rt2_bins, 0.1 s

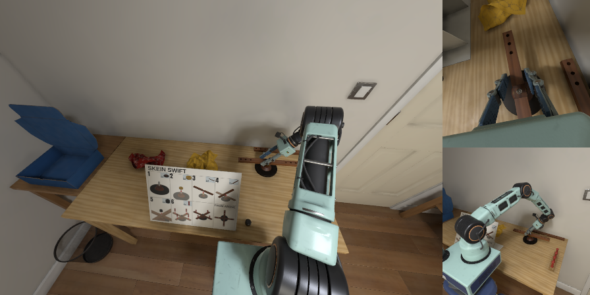R 587 -48 84, -5 61 -79, 100 3 -4, 44. Base. Camera 0 144 781, 68 8 -73, 11 -99 0

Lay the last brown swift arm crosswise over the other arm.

0 128 128 136 128 128 127 173 128 128 128
